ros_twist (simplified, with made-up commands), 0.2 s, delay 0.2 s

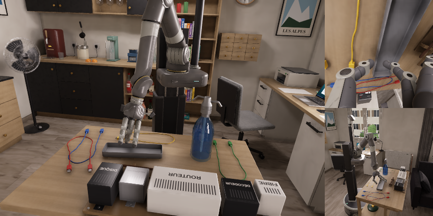R 398 -330 858, 20 -27 -94, 97 -6 22, 23, tips 0 -25 176, 30 123 159, 0 21 178, -30 123 158. Base. Camera 1277 -368 1354, -91 21 -36, 21 98 4

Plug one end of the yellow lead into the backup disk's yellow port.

twist: {linear: {x: -0.139, y: -0.040, z: 0.017}, angular: {x: 0.45, y: 0.40, z: 0.08}}
gripper: {position: 0.023}
thumb: {thumb_x: 0.000, thumb_y: 0.000, thumb_z: 0.000}
index: {index_x: 0.000, index_y: 0.000, index_z: 0.000}
middle: {middle_x: 0.000, middle_y: 0.000, middle_z: 0.000}
ring: {ring_x: 0.000, ring_y: 0.000, ring_z: 0.000}
cmd_vel: {linear: {x: 0.000, y: 0.000}, angular: {z: 0.00}}
